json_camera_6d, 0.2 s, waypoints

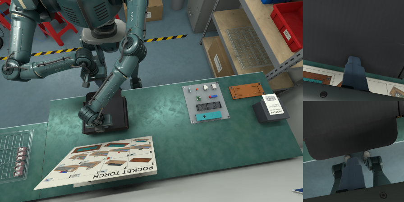R -277 -85 786, 2 45 89, -99 14 -5, 0. L -236 127 747, 1 35 94, 99 -14 5, 0. Base. Camera 819, -1 -35 -94
{"right": {"position": [-0.277, -0.085, 0.786], "rotation": [0.145, 0.880, -0.453, -0.989, 0.138, -0.047], "gripper": 0.000}, "left": {"position": [-0.236, 0.127, 0.747], "rotation": [-0.149, -0.925, 0.350, 0.989, -0.143, 0.045], "gripper": 0.000}, "base": [0.000, 0.000, 0.000]}

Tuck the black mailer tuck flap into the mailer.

{"right": {"position": [-0.275, -0.067, 0.811], "rotation": [0.146, 0.880, -0.453, -0.989, 0.140, -0.046], "gripper": 0.000}, "left": {"position": [-0.236, 0.131, 0.751], "rotation": [-0.150, -0.923, 0.356, 0.989, -0.143, 0.046], "gripper": 0.000}, "base": [0.000, 0.000, -0.001]}
